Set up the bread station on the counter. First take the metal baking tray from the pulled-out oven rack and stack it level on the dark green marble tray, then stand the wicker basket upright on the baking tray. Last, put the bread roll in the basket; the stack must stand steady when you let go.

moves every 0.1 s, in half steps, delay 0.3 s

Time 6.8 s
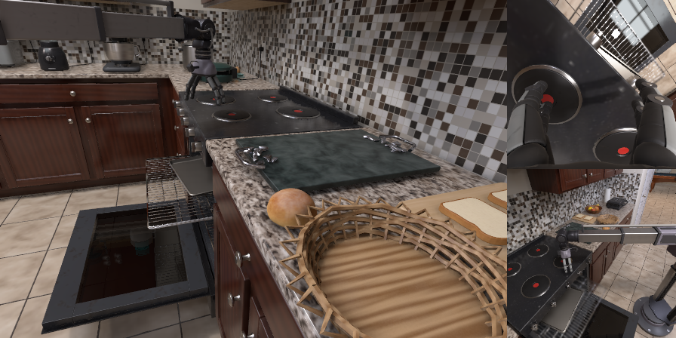C526 R454561529500600500409500542126t518426647i518574647m482574647r482426647e438500509

hold
R493500501503508497500t500506500i500494500m500494500r500506500
R484500503506518495500t500512500i500489500m500489500r500511500
R471498503512532493500t500511500i500489500m500489500r500511500
R463498505517544489500t500509499i500490499m500490499r500510499
R457494504521552488500t500506500i500489500m500489500r500511500
R457492507522554489500t500505500i500489500m500489500r500511500
R457490507524554491500t500505500i500488500m500488500r500512500
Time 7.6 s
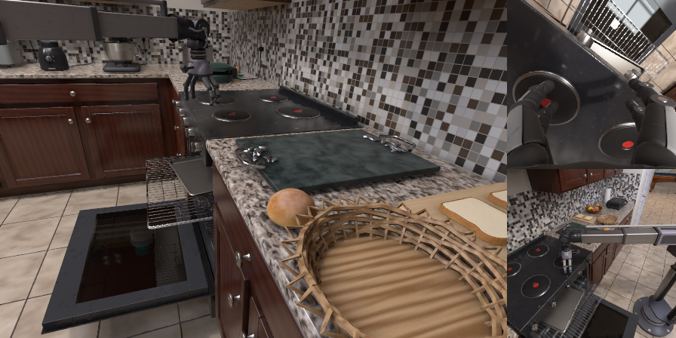C526 R450561529505600506417501556108t518438647i518562647m482562647r482438647e434500507

R457490507524552491500t500507500i500489500m500489500r500511500
R454486507526554491500t500508500i500489500m500489500r500511500
R455484506528552493500t500508500i500488500m500488500r500512500
R454482507529552494500t500509500i500488500m500488500r500512500
R454482507529550494500t500509500i500488500m500488500r500512500
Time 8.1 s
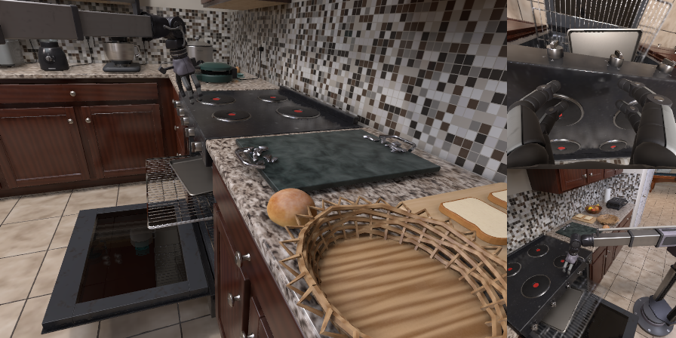C526 R439559532520596520452492587081t518448647i518545647m482545647r482455647e415500500

R455480509530550496500t500509500i500488500m500488500r500512500
R455478509533550496500t500511500i500488500m500488500r500512500
R455474509534550498500t500512500i500494500m500494500r500506500
R454474507536548496500t500512500i500494500m500494500r500506500
R454472507536546496500t500512500
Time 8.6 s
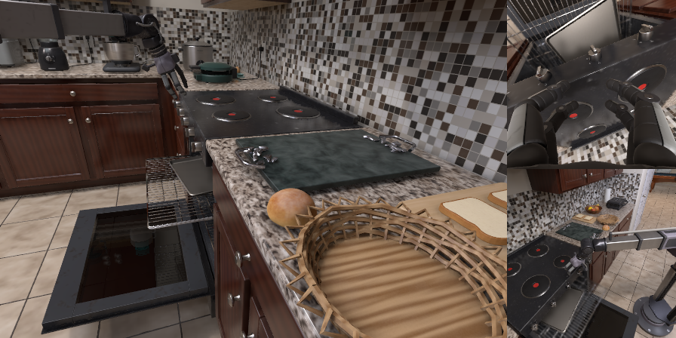C526 R428554534537588531494469595050t518462647i518528647m482528647r482472647e395500494

R454470507537546498500t500504499i500491498m500491498r500509498
R455466509540546498500t500512495i500479492m500479492r500521492
R455464509540544498500t500502499i500498499m500498499r500502499
R455464509541542500500t500508499i500493498m500493498r500507498
R454462510543540498500t500497503i500512504m500512504r500488504
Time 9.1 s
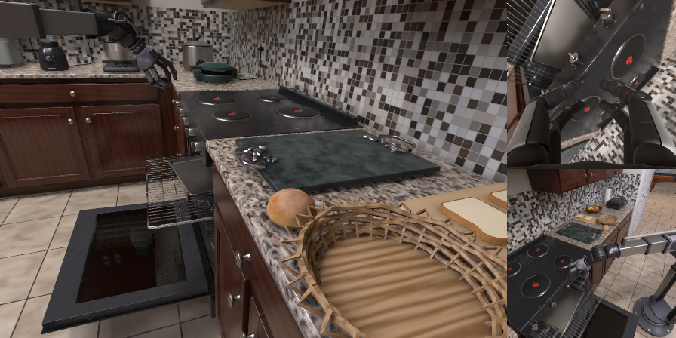C526 R417546536554575538529441575023t518478646i518517646m482517646r482483646e375500490

R458464506540536498500i500509503m500509503r500491503
R468470506533528499500
R480482504521518501500
R491492502
hold
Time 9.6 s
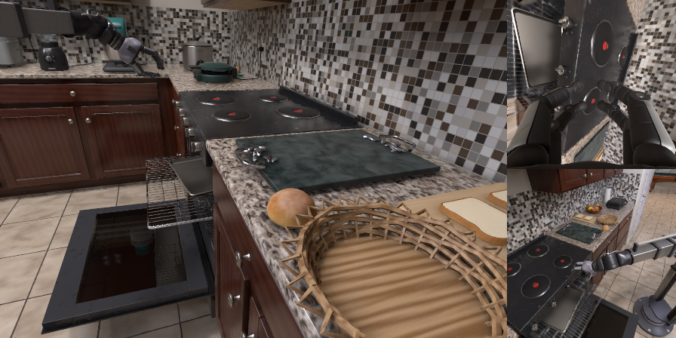C526 R406537538569560541548420537021t518481647i518518646m482518646r482482646e357500489

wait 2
R500504500
R500516500e500516500
R500528500e500530500
R500540500e500538500
R500550500e503544500
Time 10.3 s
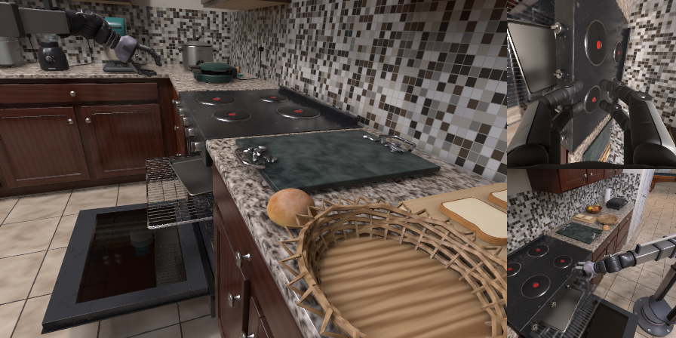C526 R404535539571557541550418529024t518480647i518520647m482520647r482480647e353500489

R500558500e504546502
R500558500e504546502
R500556500e501546502
R500552500e500548500
R500554500e500546500
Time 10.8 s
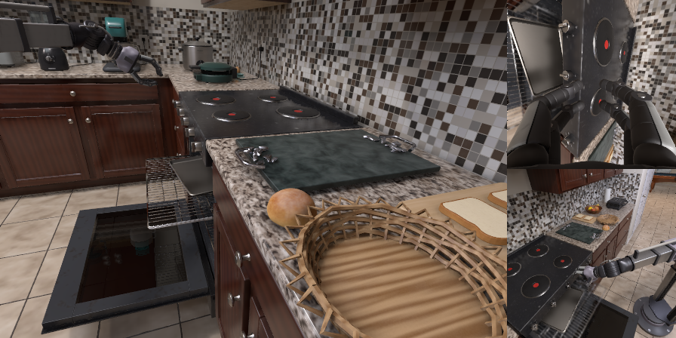C526 R404546539570558541550419529024t518480647i518520647m482520647r482480647e354510490

R500552500e500546500
R500552500e500546500
R500552500e500548500
R500552500e500546500
R500552500e500546500
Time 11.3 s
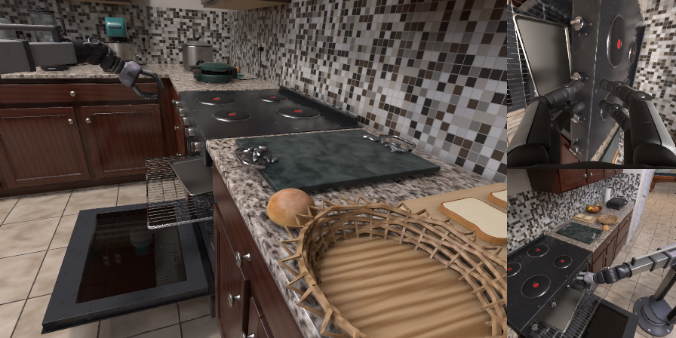C526 R404559539570559540551419530024t518480647i518520647m482520647r482480647e354522490

R500552500e500546500
R500554500e500546500
R500554500e500546500
R500554500e500546500
R500550500e500546500
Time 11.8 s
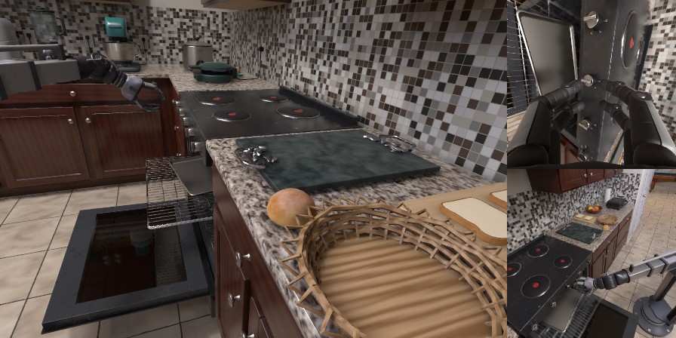C526 R404571539570559540551419530024t518480647i518520647m482520647r482480647e354535490

R500544500e497546497
R500534500e496540498
R498520501e499524498
Re499508498
R500500500
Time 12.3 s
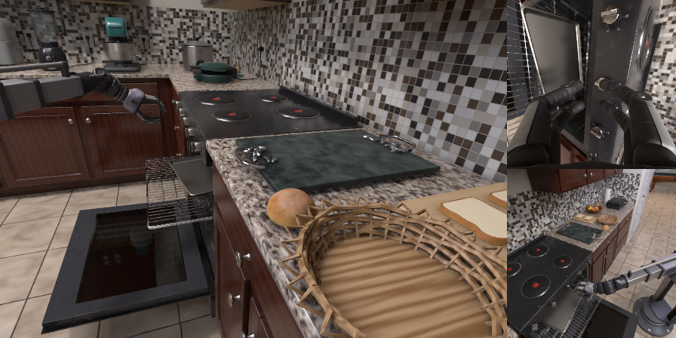C526 R405583539570558541550419529024t518480647i518520647m482520647r482480647e354547490

hold
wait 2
R500504500
R500512500e500514500
R500524500e500526500
R500536500e500536500
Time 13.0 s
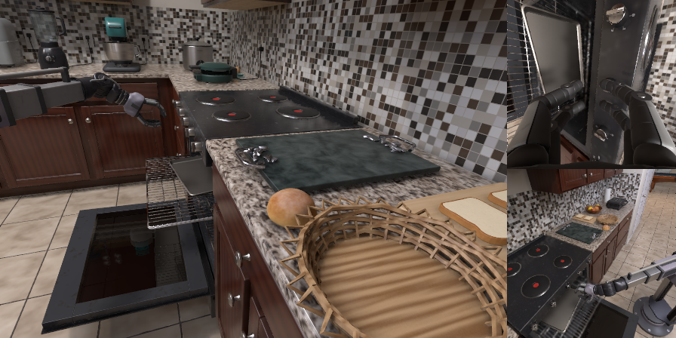C526 R404586539571558541550418529024t518480647i518520647m482520647r482480647e353550490

R500546500e502542499
R500554500e503546500
R500560500e504548502
R500558500e504546502
R500554500e503546500
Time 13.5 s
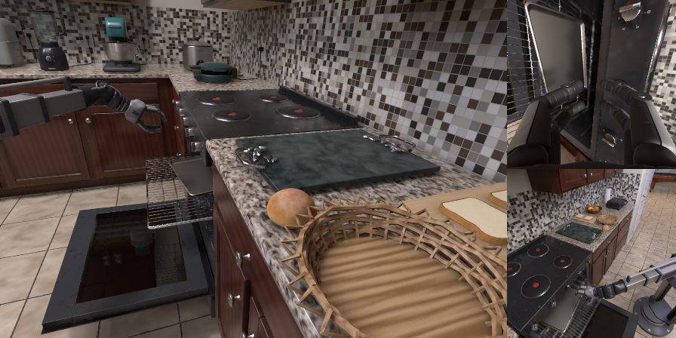C526 R404594539571558541550418529024t518480647i518520647m482520647r482480647e353557490

R500552500e500546500
R500552500e500546500
R500554500e500548500
R500550500e500546500
R500554500e500546500
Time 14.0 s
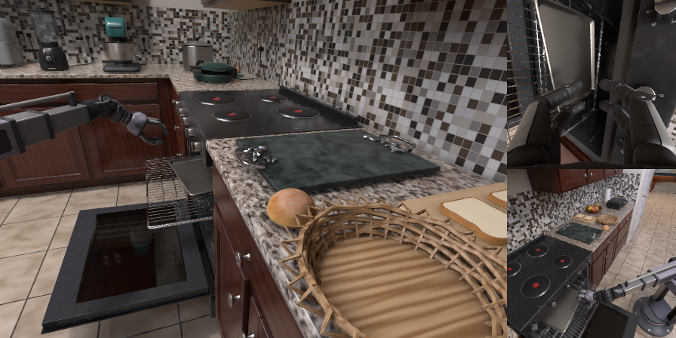C526 R404607539570559540551419530024t518480647i518520647m482520647r482480647e354570490

R500552500e500546500
R500552500e500546500
R500552500e500546500
R500552500e500546500
R500552500e500546500
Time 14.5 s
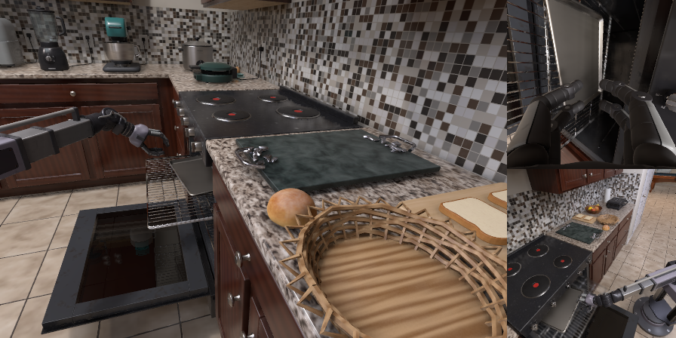C526 R405620539570559540551419530024t518480647i518520647m482520647r482480647e354582490

R500552500e500546500
R500548500e499546498
R500538500e497546497
R500524500e497530497
R500510500e499514498
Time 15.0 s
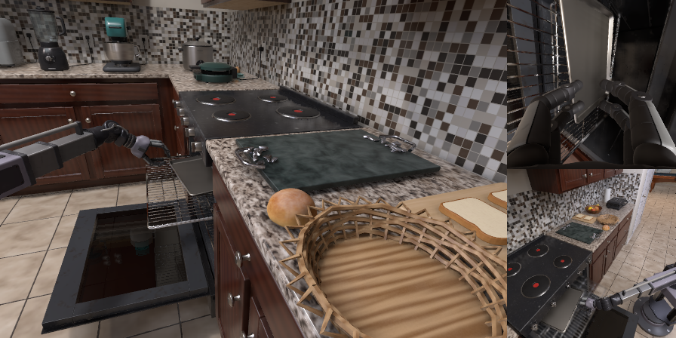C526 R404632539570559540551419530024t518480647i518520647m482520647r482480647e354595490

hold
hold
R505508503498500504500
R512518508495500509500
R519528513493500514500
R523532515490500516500
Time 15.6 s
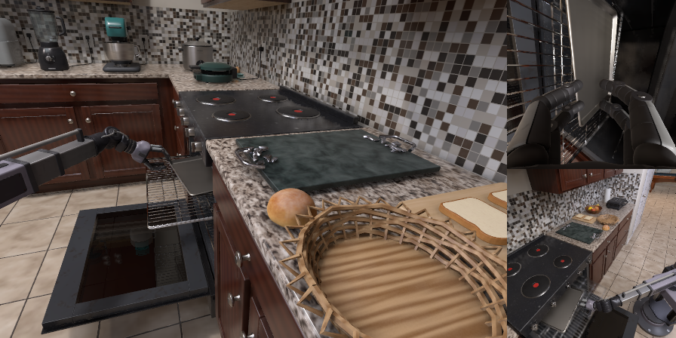C526 R404636539571557541550418529024t518480647i518520647m482520647r482480647e353601490

R526534515490500519500
R527532517488500520500
R526532515488500520500
R526530515488500520500
R526530515490500519500
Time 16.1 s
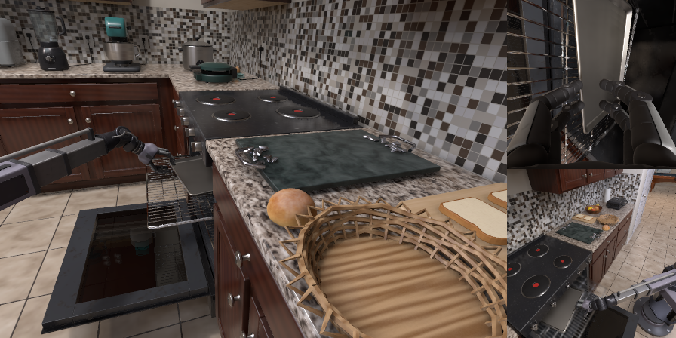C526 R409643542563568537559427534024t518480647i518520647m482520647r482480647e362601495

R523528515490500519500
R519526510488500520500
R512524508488500520500
R507522505490500519500
R504522502490500519500
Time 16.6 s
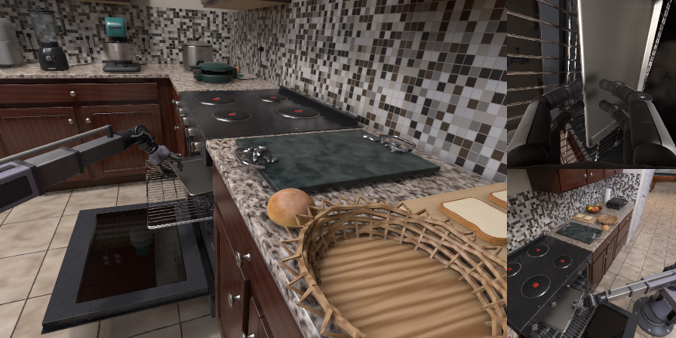C526 R415651545550581529571442541024t518480647i518520647m482520647r482480647e375601504

R503520500488500520500
R501518502487500519500
R501514502490500516500
R501510502492500512500
hold
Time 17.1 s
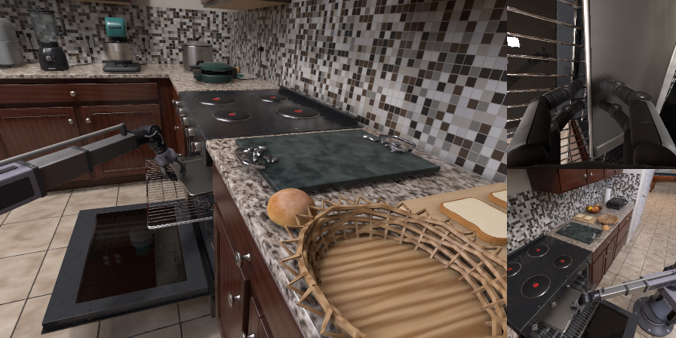C526 R417657546535591521579459546024t518480647i518520647m482520647r482480647e385601511

hold
Rt500494502r500496501
R501502502t500493503r500495502
Rt500497503i500497500m500497500r500499502
Rt500501502i500495500m500495500r500502501
Rt500501502i500495500m500495500r500503501
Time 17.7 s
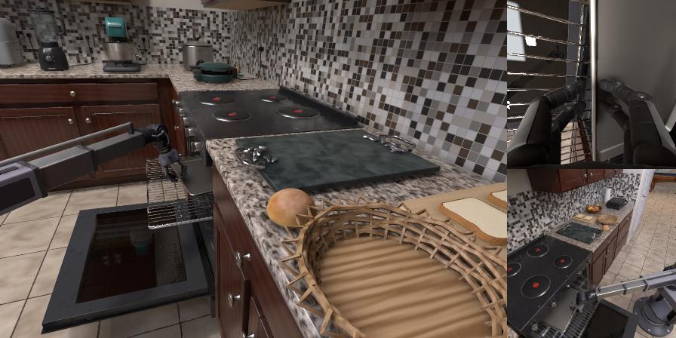C526 R417659546527595515582469548019t518485645i518520647m482520647r482484645e389601514

Rt500502501i500498500m500498500r500503501
Rt500502502i500500499m500500499r500503501
Rt500502501r500504500
Rt500503501r500504501
Rt500504500r500504500
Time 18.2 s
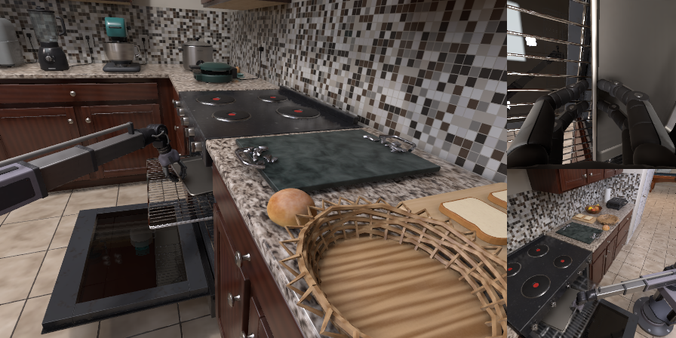C526 R416660546527595515582469548011t518490646i518517647m482516647r482488646e389601514

Rr500505500
Rt500504498i500493498m500493498r500507497
Rt500514492i500477490m500477490r500521488
Rt500523485i500464480m500465480r500533476
Rt500525484i500463478m500464478r500535474
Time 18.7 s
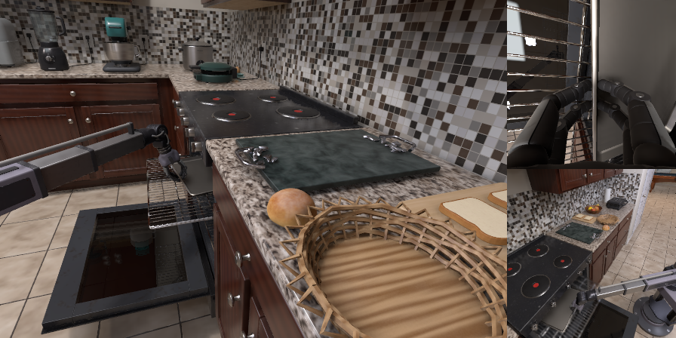C526 R417660546527595515582469548007t518494646i518517646m482517646r482494647e389601514

R499498498503500497500t500525483i500467480m500467480
R499496498505500493500i500472485m500473485
R499490498507500489500
R497486500508500485500
R497482500510500484500
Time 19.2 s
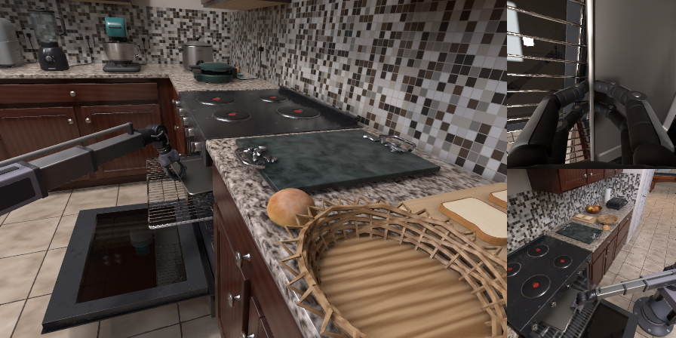C526 R417659546529594517582467547000t518495645i518510643m482509642r482497645e389601514

R496480498512500483500
R497480497512500483500i500471483m500471484r500532476
R497476497512500483500
R497474500510500481500
R497472500512500480500t500522485i500469482m500469482
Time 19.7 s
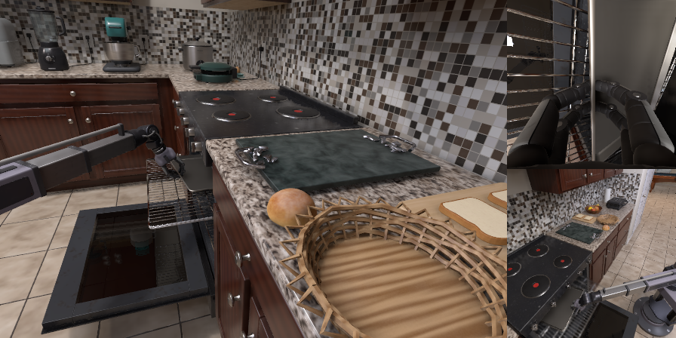C526 R417655546542588524576452544000t518497644i518511644m482510644r482497644e382601509

R497472500512500480500
R499470498513500481500t500520486i500467480m500467479
R499468498512498483500
R499470498512498483500t500519488i500466478m500464477
R497472500512500483500
